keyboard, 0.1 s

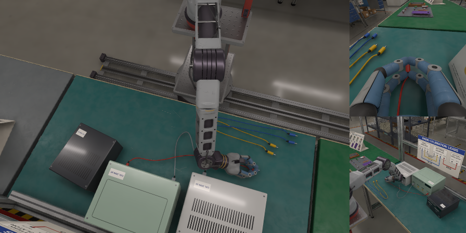R 285 1065 214, 87 48 -10, -11 0 -99, 0, tips 18 -4 145, 18 5 146, -18 8 147, -18 -7 146. Base. Camera 1092, -5 91 41, 100 6 0

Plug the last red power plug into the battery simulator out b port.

> a3 r10 w1 index 0 -1 -1 middle 0 -1 -1 ring 0 1 -1
